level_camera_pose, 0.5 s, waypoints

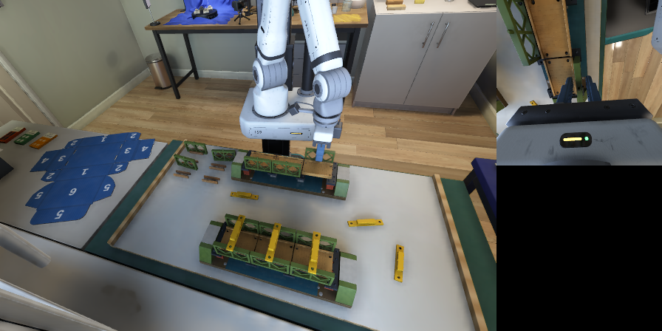R 171 502 518, 0 100 0, 31 0 95, 25. Camera 599, -7 72 70, 100 10 0
R543625379500600500531500595025

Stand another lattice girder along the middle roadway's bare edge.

R541617380500600500530500595025
